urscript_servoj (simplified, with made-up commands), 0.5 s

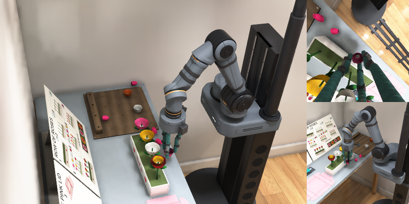R joints -75 68 17 129 -11 39 -89, 378 181 81, 1 -1 -100, -100 6 -1, 36. Torso joints 714. Base. Camera 821 1331 1332, -23 -74 -63, -96 27 5
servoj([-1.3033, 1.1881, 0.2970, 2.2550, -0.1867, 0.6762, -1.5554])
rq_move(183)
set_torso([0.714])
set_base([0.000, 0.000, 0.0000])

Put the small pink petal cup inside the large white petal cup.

servoj([-1.1891, 1.0241, 0.1043, 2.0050, -0.3433, 1.2150, -1.6721])
rq_move(193)
